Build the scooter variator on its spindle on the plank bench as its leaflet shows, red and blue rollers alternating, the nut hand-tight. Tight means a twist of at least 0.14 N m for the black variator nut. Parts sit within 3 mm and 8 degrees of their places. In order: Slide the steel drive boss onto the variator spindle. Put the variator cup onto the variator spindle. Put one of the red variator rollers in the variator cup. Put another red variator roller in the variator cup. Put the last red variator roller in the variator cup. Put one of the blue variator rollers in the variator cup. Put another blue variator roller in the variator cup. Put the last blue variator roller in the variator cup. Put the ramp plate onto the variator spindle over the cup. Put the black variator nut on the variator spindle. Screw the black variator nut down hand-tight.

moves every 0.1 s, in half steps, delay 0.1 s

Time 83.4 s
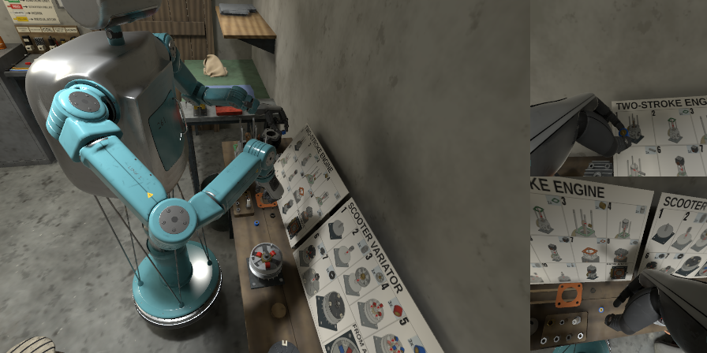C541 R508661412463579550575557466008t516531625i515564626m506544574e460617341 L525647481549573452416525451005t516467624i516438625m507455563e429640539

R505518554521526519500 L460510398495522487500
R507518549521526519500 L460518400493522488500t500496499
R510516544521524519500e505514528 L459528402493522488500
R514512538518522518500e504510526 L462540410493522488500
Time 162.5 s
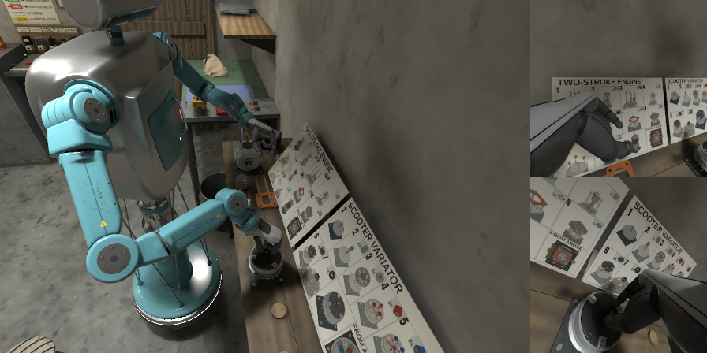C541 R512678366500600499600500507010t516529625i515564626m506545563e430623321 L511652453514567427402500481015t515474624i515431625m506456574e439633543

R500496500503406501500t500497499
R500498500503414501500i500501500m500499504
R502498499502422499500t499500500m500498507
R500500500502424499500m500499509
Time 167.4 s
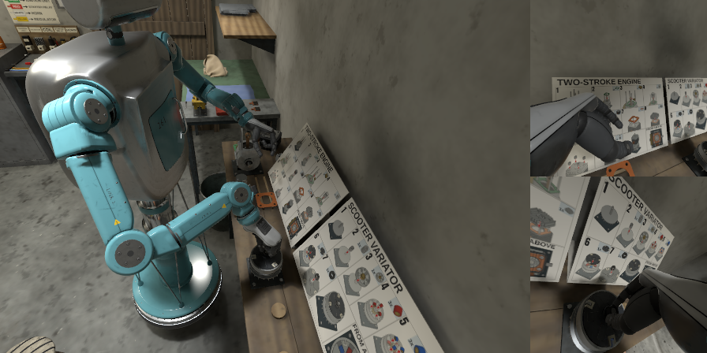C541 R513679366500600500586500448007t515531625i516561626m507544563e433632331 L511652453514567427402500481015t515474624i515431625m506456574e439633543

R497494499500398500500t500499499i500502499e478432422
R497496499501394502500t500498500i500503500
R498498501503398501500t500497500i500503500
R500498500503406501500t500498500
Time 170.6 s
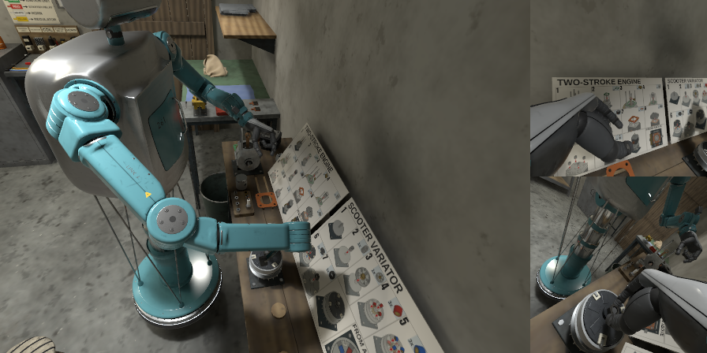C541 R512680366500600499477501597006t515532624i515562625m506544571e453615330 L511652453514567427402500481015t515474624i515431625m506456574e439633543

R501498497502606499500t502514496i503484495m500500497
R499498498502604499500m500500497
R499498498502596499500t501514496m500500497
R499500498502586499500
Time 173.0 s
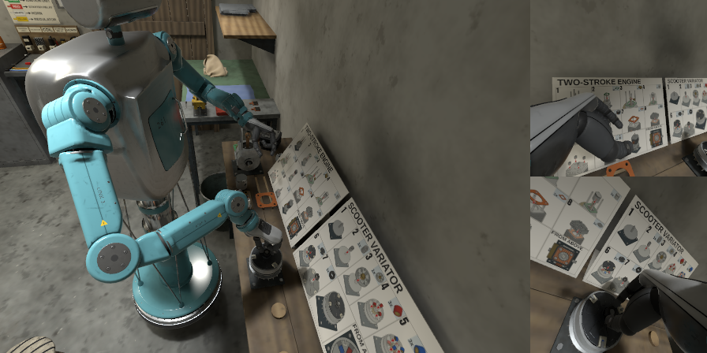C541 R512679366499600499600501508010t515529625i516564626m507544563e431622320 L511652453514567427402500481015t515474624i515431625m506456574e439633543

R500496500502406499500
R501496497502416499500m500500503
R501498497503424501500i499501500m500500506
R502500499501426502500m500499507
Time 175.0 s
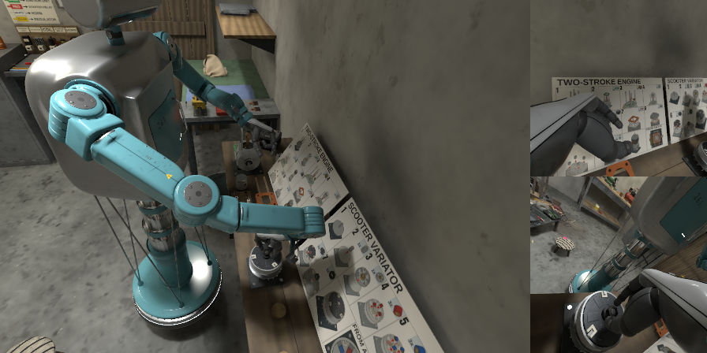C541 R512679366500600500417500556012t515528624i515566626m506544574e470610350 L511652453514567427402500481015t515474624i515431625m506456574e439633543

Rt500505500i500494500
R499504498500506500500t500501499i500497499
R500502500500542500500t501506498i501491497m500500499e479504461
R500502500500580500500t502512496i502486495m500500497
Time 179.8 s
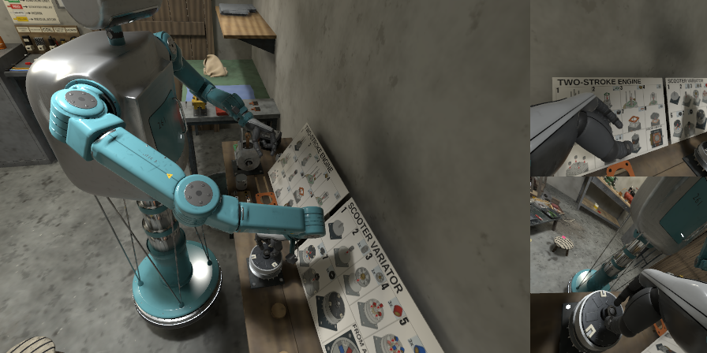C541 R512679366500600500417500556012t515527624i515567626m506543574e470610349 L511652453514567427402500481015t515474624i515431625m506456574e439633543

hold
R500500500500500500500
R500502500t500505500i501493500
R499508498
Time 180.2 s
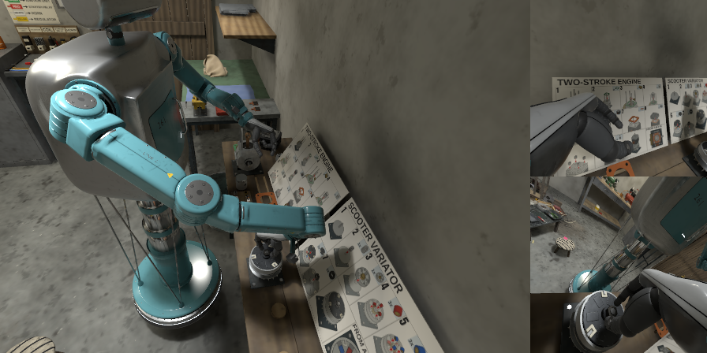C541 R512679366500600500417500556011t515528624i515566626m506543574e470610350 L511652453514567427402500481015t515474624i515431625m506456574e439633543

R500510500i501493500
Rt499500500i500497499
R500502500500522500500t501506498i501491497m500500499
R502502499500562500500t501512496i502486495m500500497e465508443
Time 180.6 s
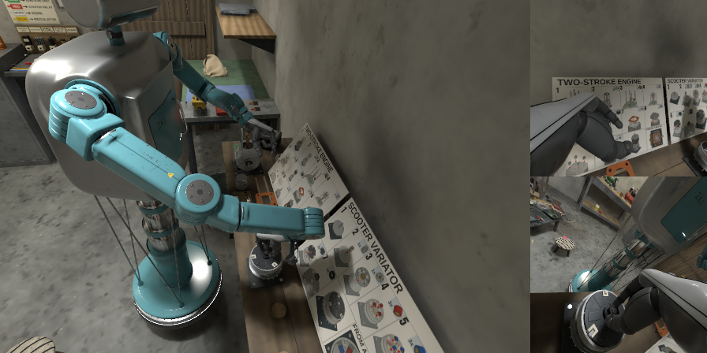C541 R512681366500600500420500560007t515530624i516561626m506543574e469610349 L511652453514567427402500481015t515474624i515431625m506456574e439633543

R501502497500594500500t502516495i503483494
R501500497500606500500m500500497
R501500497500608500500i502484494m500500497e416514407
R501500497500608500500m500500497
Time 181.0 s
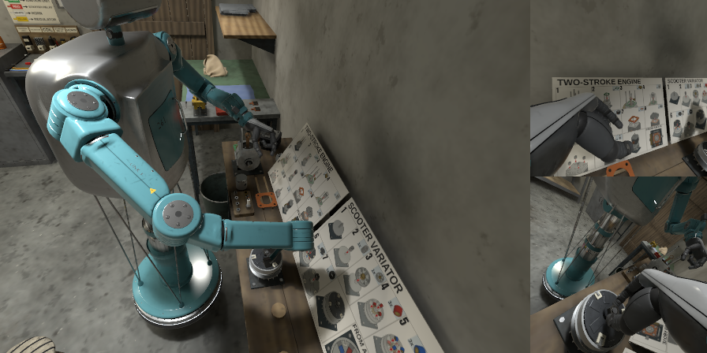C541 R512681366499600499469500595005t515532624i517561626m506543571e456614332 L511652453514567427402500481015t515474624i515431625m506456574e439633543

R501500497502606499500m500500497
R500500496501604497500
R500500496501600497500m500500497
R500500496502590499500
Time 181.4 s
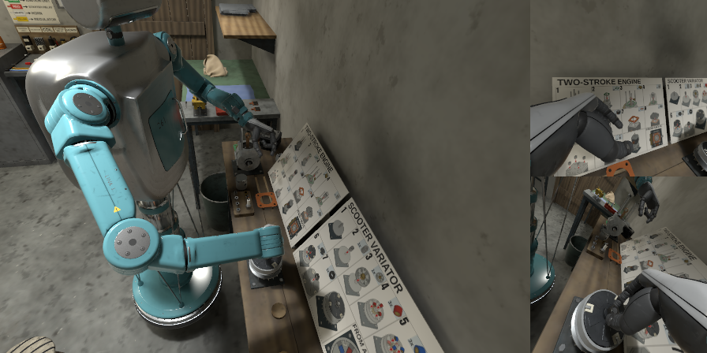C541 R512681366499600499541501591005t516532624i515561625m507544568e440613319 L511652453514567427402500481015t515474624i515431625m506456574e439633543

R499500498502582499500
R499502498500576500500m500500497
R498502501500576500500
R499502498500584500500e472546516
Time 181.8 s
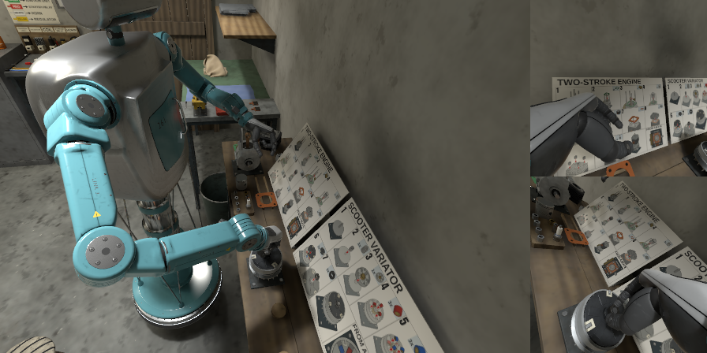C541 R512681366499600500584501554005t516532624i515561625m507544565e434614316 L511652453514567427402500481015t515474624i515431625m506456574e439633543

R499500498499594498500m500501499
R499500498499602498500
R499500498497606499500
R499500498497608499500
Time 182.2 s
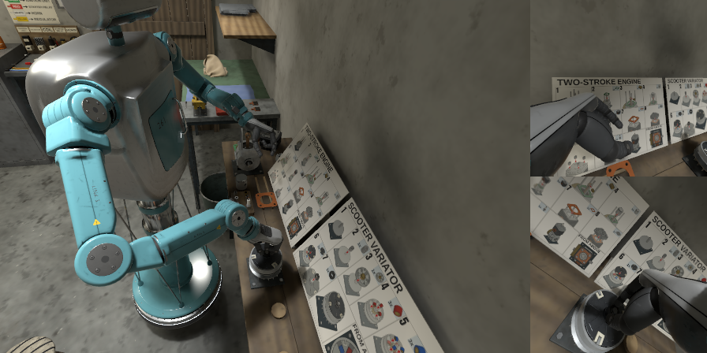C541 R512681366500600501598501480006t516532624i515561625m507545563e431627324 L511652453514567427402500481015t515474624i515431625m506456574e439633543

R499500498497586499500
R500500500498546501500
R500500500498514501500
hold
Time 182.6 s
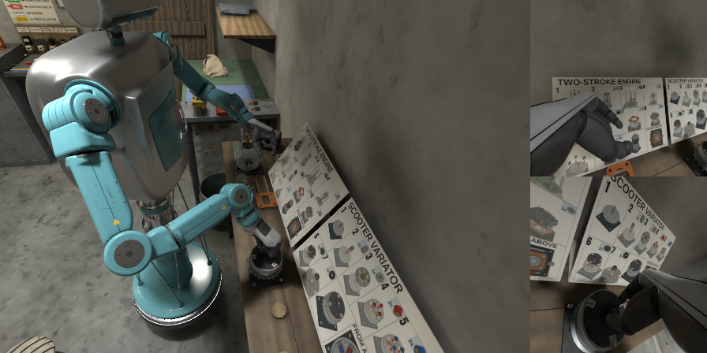C541 R512681366500600500583500444006t516532624i515560625m507545563e434634333 L511652453514567427402500481015t515474624i515431625m506456574e439633543

hold
R500496500t500511497i502488497
R500492500500492500500t500504499i501496499
R499490498500458500500t500499500i500501500e488470460
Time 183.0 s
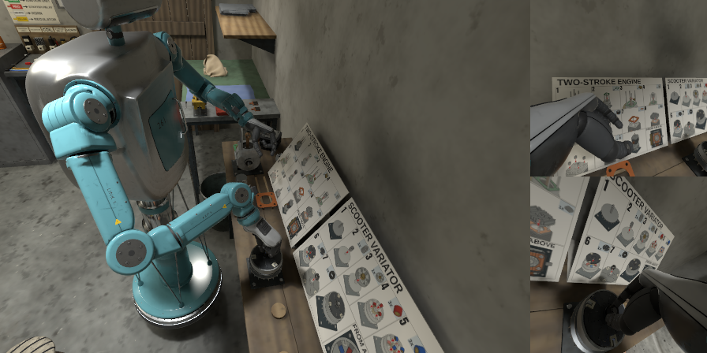C541 R512680366500600500586500449007t516531624i516561626m507545563e434633333 L511652453514567427402500481015t515474624i515431625m506456574e439634543

R500490500500418500500t500499500e478446431
R500492500500398500500t500498500i500502500e477432425
R500496500503394501500t500498500i500502500
R500498500503398501500t500497500i500502500
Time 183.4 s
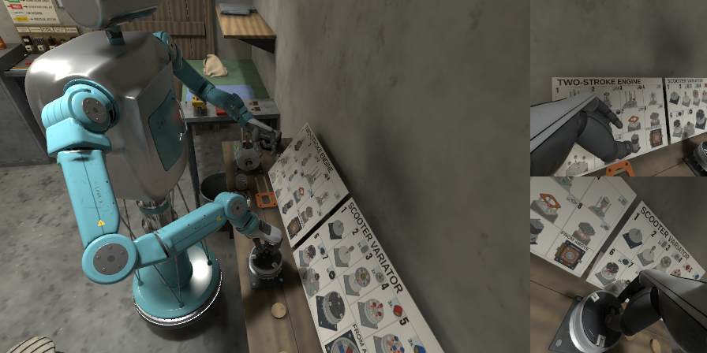C541 R512679366499600499599501517010t516529624i516564626m507545563e431621320 L511652453514567427402500481015t515474624i515431625m506456574e439633543

R500496500503406501500t500499500i500502499
R499496498502416499500
R501496497502424499500m500498504
R501500497502424499500t500499500m500498507
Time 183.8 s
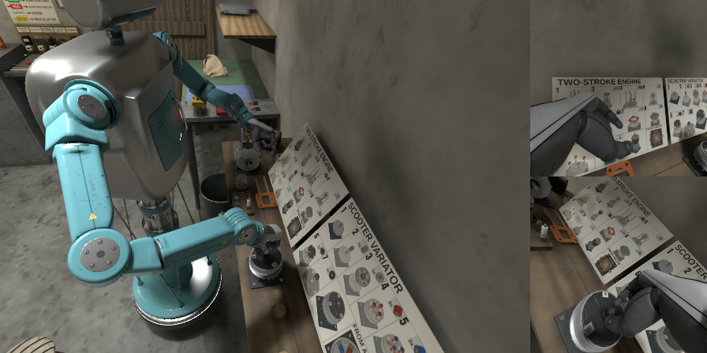C541 R512679366500600499573501569011t516528624i516566625m507543565e435612316 L511652453514567427402500481015t515474624i515431625m506456574e439633543

R502500499503422501500t499499500m500498508
R501500502502412499500m500500504
R502498504502402499500m500500502
R501500502500396500500m500500502
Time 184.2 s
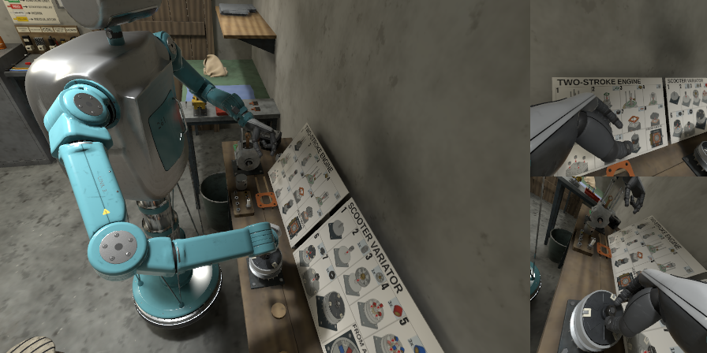C541 R512679366500600500526500597012t515527624i516566625m507542570e444613321 L511652453514567427402500481015t515474624i515431625m506456574e439633543

R501502502500394500500
R501502502500394500500
R499504503498392501500m499501502
R500504500496392500500
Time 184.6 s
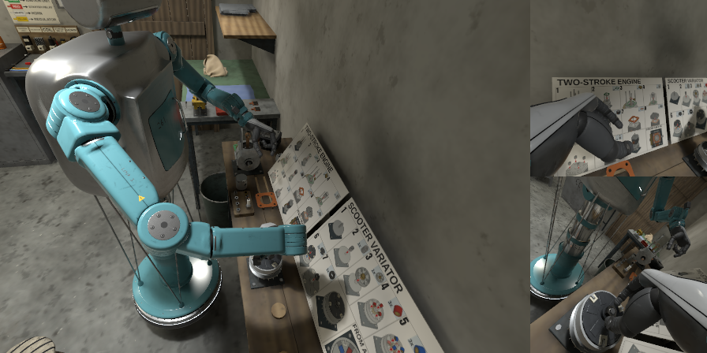C541 R512679366500600501452499588012t515527624i516566625m507542572e461613337 L511652453514567427402500481015t515474624i515431625m506456574e439633543

R500504500496400500500
R499500498498436501500m500501501
R499500498498474501500
hold
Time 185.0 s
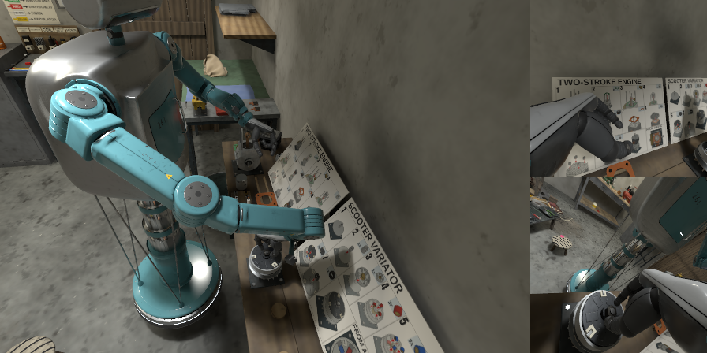C541 R512679366500600501417499556012t515527624i516566625m506543574e470610350 L511652453514567427402500481015t515474624i515431625m506456574e439633543

hold
R500500500498500501500
hold
hold
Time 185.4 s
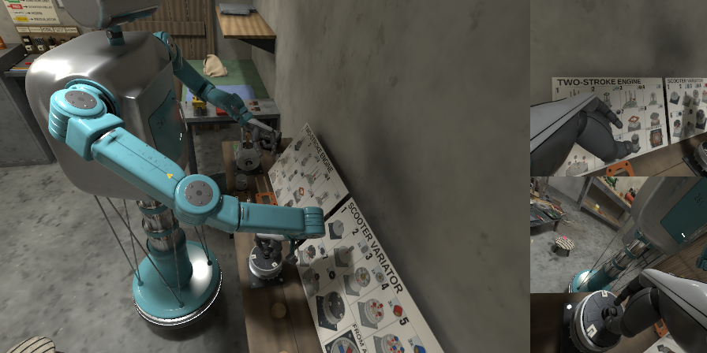C541 R512679366500600500417500556012t515527624i516566625m506543574e470610350 L511652453514567427402500481015t515474624i515431625m506456574e439633543

R500506500t500505500i500497500
R500510500
R500508500
R500502500500506500500t500501500i500497500
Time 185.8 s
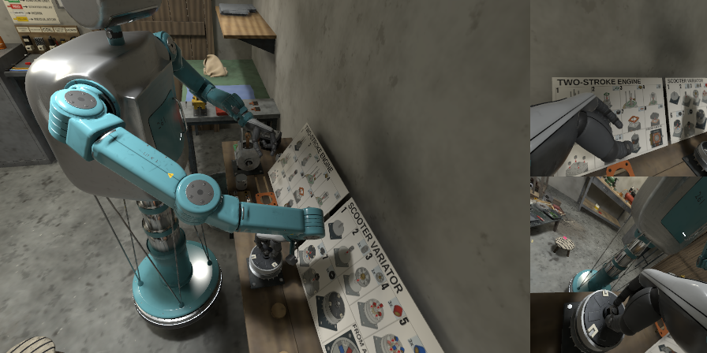C541 R512681366500600500417500556008t515531624i516564625m506543574e470610351 L511652453514567427402500481015t515474624i515431625m506456574e439633543

R500502500500542500500t500499500
R500502500500580500500i500497500e452514422
R499500498500602500500t501506499i500497499
R499500498500606500500t501513497i501491497m500500497
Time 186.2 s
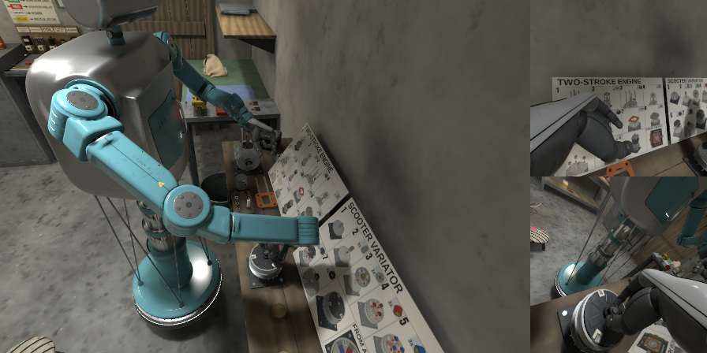C541 R512681366500600499460501591008t515531624i516563625m506543574e462613339 L511652453514567427402500481015t515474624i515431625m506456574e439633543

R501500497502606499500t502517495i502486495
R499498498502606499500m500500497
R499498498502606499500t502515495i502486495m500500497e417494431
R500498500502604499500m500500497
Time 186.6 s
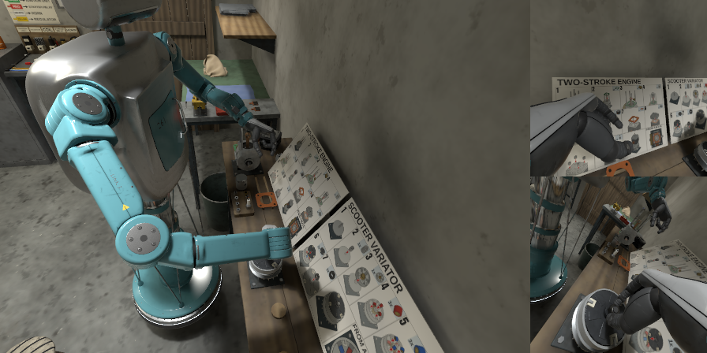C541 R512681366499600499524501597005t515533624i516563625m506544571e445615323 L511652453514567427402500481015t515474624i515431625m506456574e439633543

R500498500501596497500m500500497
R500500500501586497500m500500497
R500500500502578499500
R500500500502576499500m500500497
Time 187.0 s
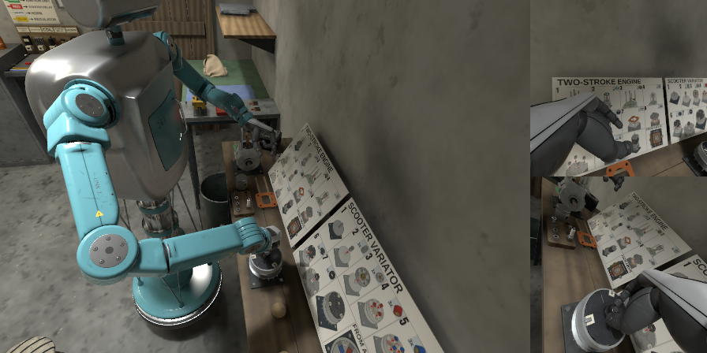C541 R512681366499600500577501564005t516533624i515563625m506544567e435613316 L511652453514567427402500481015t515474624i515431625m506456574e439633543

R500500500500580500500
R500498500500586500500t500514496m500500497
R502498499499594498500
R502500499499602498500
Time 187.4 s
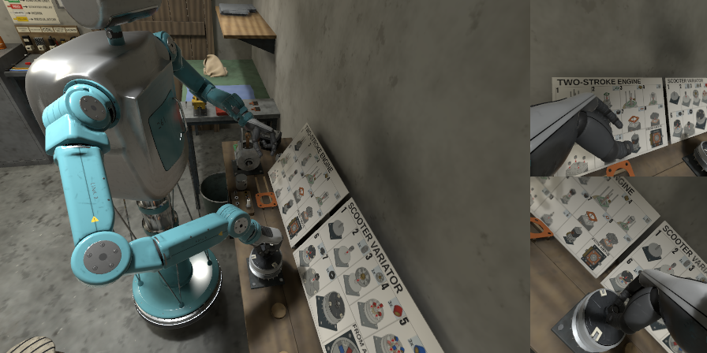C541 R512681366499600500600501509005t515533624i515562625m506544564e431620319 L511652453514567427402500481015t515474624i515431625m506456574e439633543

R502500499499606498500m500501499
R502500499499602498500
R502498499499568498500
R502498499498530501500
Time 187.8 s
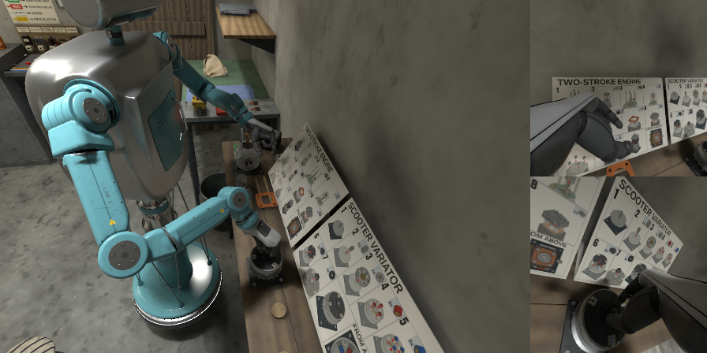C541 R512681366501600501585500447006t515532624i515562624m506545563e434632332 L511652453514567427402500481015t515474624i515431625m506456574e439633543

hold
hold
hold
R501494497t501509497i501492498
R501490497500492500500t500501500i500499500
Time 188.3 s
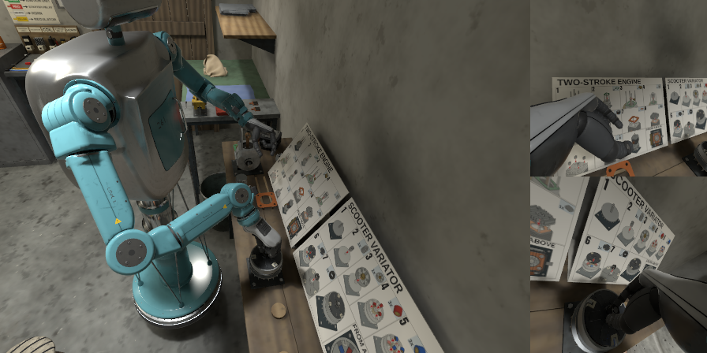C541 R512681366500600500583500444006t515532624i515562625m506545563e435632333 L511652453514567427402500481015t515474624i515431625m506456574e439633543

R502490499500456500500t500499500i500501500
R502490499500418500500t500499500i500502500e479448433
R499494498500396500500t500499500i500503500e480432426
R497496499500392500500i500502500
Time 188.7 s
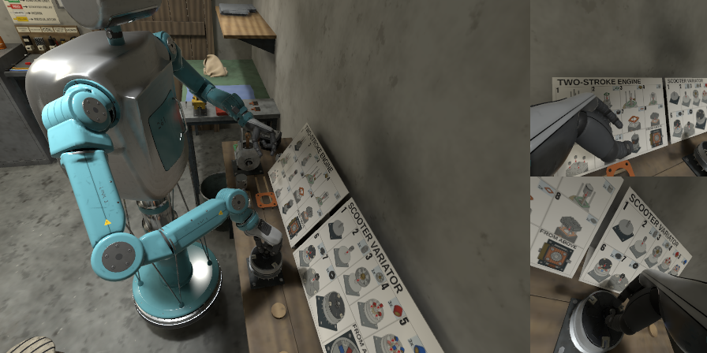C541 R513679366500600499599500489009t515530625i515564625m506545563e432624322 L511652453514567427402500481015t515474624i515431625m506456574e439633543

R498498501503398501500i500499500
R498498501503406501500t500498500i500499500m500500502
R500496500503416501500i500500501
R502498499502424499500i500501500m500499507
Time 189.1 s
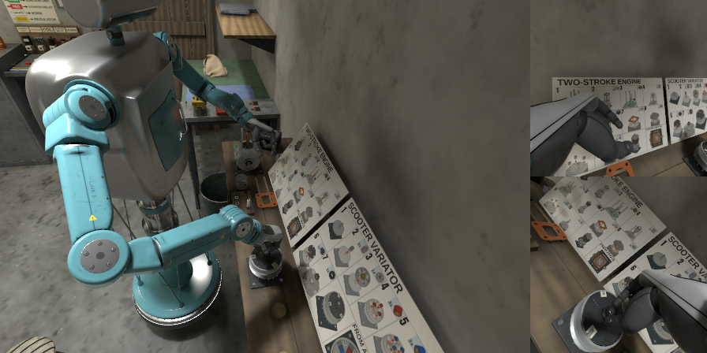C541 R512679366499600499585501553011t515528625i515564625m506545564e434613315 L511652453514567427402500481015t515474624i515431625m506456574e439633543

R502500499502426499500i500502500m500500505
R500500500502422499500m500500503
R500498500503414501500m500500502
R501500502501404502500m500500502
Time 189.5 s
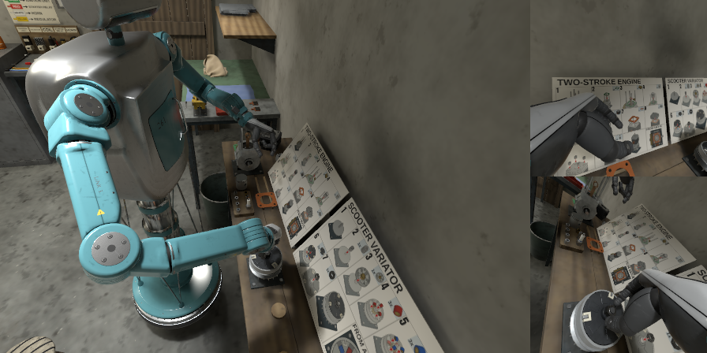C541 R512679366500600500535500594012t515528625i516566625m507544569e441612319 L511652453514567427402500481015t515474624i515431625m506456574e439633543

R502500504500396500500
R501502502500392500500m500500502
R500504500500392500500m500500502
R501504502500392500500m500500502
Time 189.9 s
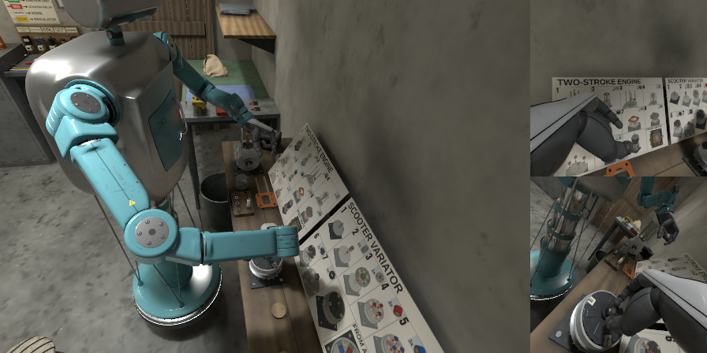C541 R512679366500600501470499595012t515528625i516566625m507544571e457613332 L511652453514567427402500481015t515474624i515431625m506456574e439633543

R501504502498392501500m500500502
R500504500496400502500
R499500498496436502500m500500502
R499500498496474500500
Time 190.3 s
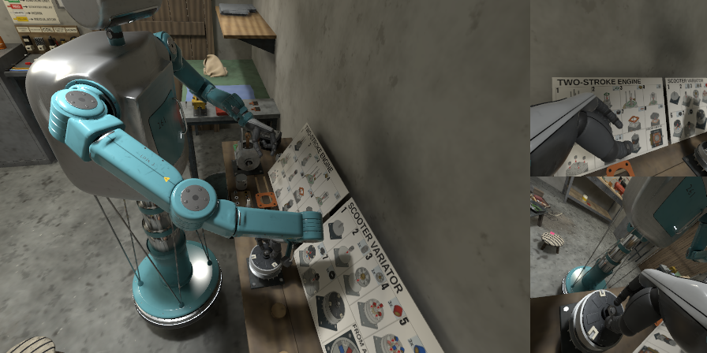C541 R513680367499600501419499558012t515528625i516566625m507544573e470610350 L511652453514567427402500481015t515474624i515431625m506456574e439633543

R498502496497494499500
hold
hold
R500504500t501506500i500497501
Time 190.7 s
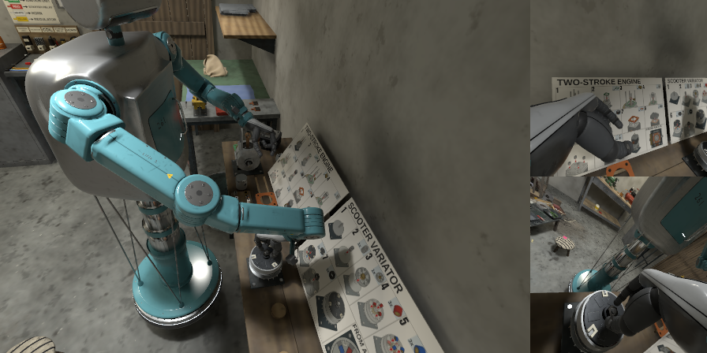C541 R512680366500600500417500556012t515528625i516566625m507544574e470610350 L511652453514567427402500481015t515474624i515431625m506456574e439633543

R500508500
R500508500t501506500i500496500
R500504500500506500500t500500499i500493499
R500502500500542500500t500504499i500495499e479504461
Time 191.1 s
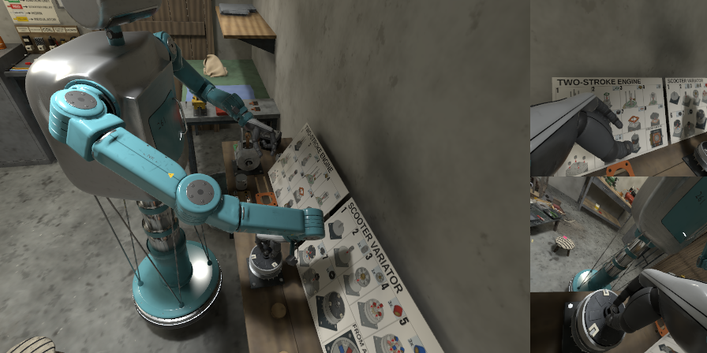C541 R512681366500600500418500557007t515531625i515563626m507544574e470610351 L511652453514567427402500481015t515474624i515431625m506456574e439633543

R500502500500580500500t501510497i501490497m500500498
R499500498500602500500t501516495i502487495m500500497
R499500498500606500500t502518494i503484494
R501500497500608500500m500500497e416510412
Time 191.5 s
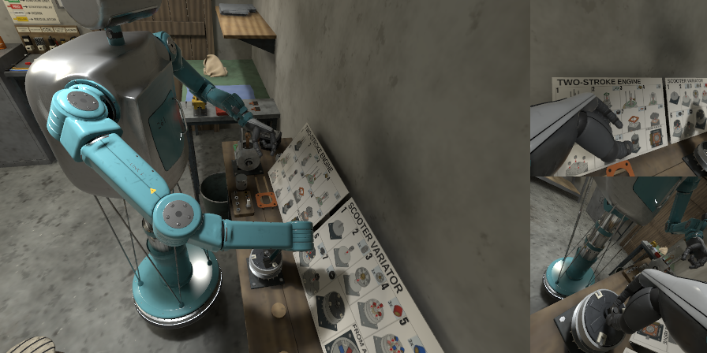C541 R512681366500600499468501595005t514533624i515562625m507544572e458614334 L511652453514567427402500481015t515474624i515431625m506456574e439633543

R502498499502608499500m500500497
R499498498502606499500m500500497
R499498498502602499500m500500497
R500498500501594497500
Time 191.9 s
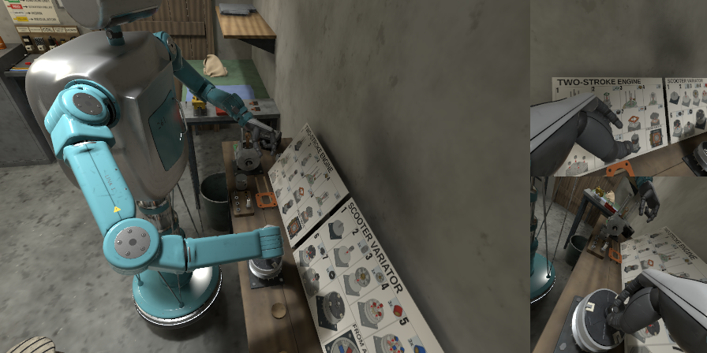C541 R512681366499600499541501591005t515533624i516562625m507544569e442613320 L511652453514567427402500481015t515474624i515431625m506456574e439633543

R500500500501586497500t502516495i502484495m500500497
R500500500502578499500
R500498500502576499500m500500497
R501500502500580500500e471536508
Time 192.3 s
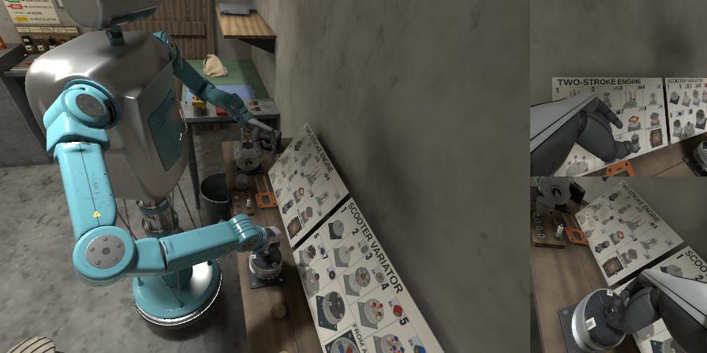C541 R512681366499600500588501547005t515533624i516562625m507544565e434613316 L511652453514567427402500481015t515474624i515431625m506456574e439633543

R500500500500588500500m500500497
R502500499499598498500
R502500499499604498500
R502498499499608498500
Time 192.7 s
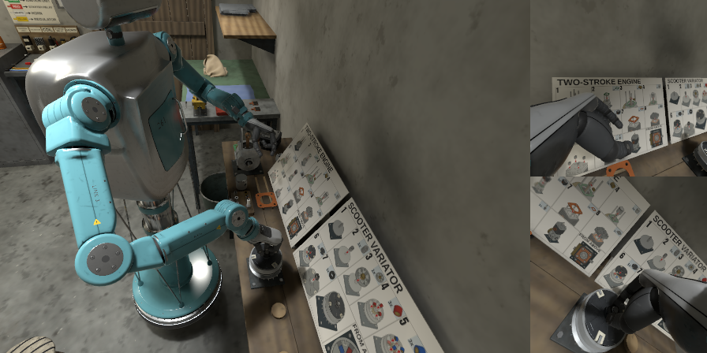C541 R512681366500600501598500480005t515533624i516562625m507544563e431625323 L511652453514567427402500481015t515474624i515431625m506456574e439633543

R502498499500602500500
R502498499498566501500
R500498500498526501500
hold
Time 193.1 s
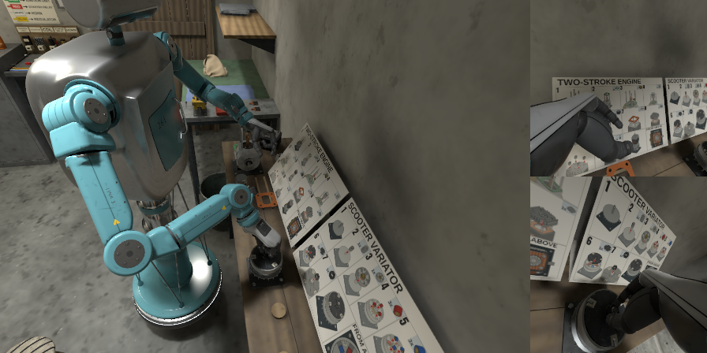C541 R512681366500600501583500444005t515532624i516561625m507544563e434633333 L511652453514567427402500481015t515474624i515431625m506456574e439633543

hold
Rt502512497i501490497m500501500
Rt501506499i501495499
R502494499t500501500i500499500m500499500
R502492499500476500500t500499500i500501500m500499500
